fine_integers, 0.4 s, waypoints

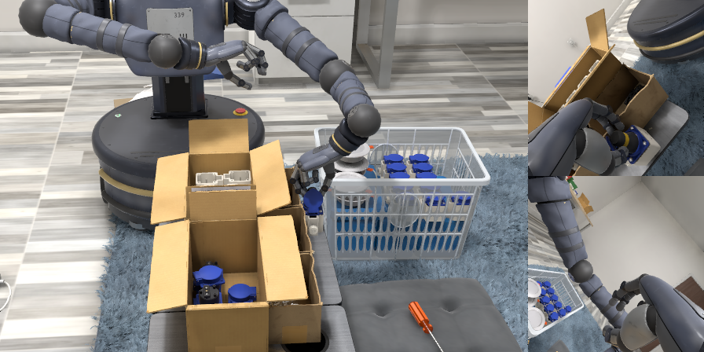R 452 205 611, 2 66 -75, -40 69 60, 30, tips 15 24 124, 24 69 125, 6 69 125, -10 40 66, -22 39 60. L 579 336 372, 9 -2 -100, 27 96 0, 23, tips 16 -28 123, 26 -68 125, 6 -66 124, -10 -42 56, -22 -42 51. Camera 1984 111 1254, -86 7 -51, 7 100 1
45195,20484,61086,-5647,27383,10304,2992,1497,2439,12422,2388,6938,12504,648,6925,12500,-970,4019,6599,-2150,3899,5977,57869,33649,37222,4102,30259,-196,2344,1561,-2840,12333,2552,-6769,12485,648,-6598,12402,-963,-4218,5644,-2174,-4209,5126

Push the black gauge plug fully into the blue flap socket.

45235,20494,61048,-5648,27386,10302,2974,1537,2410,12363,2383,6923,12500,645,6917,12503,-974,4019,6603,-2060,3902,5915,57509,34189,40116,4073,30023,-99,2719,1558,-2623,12335,2502,-6780,12484,669,-7000,12488,-963,-4118,5844,-2174,-4059,5326
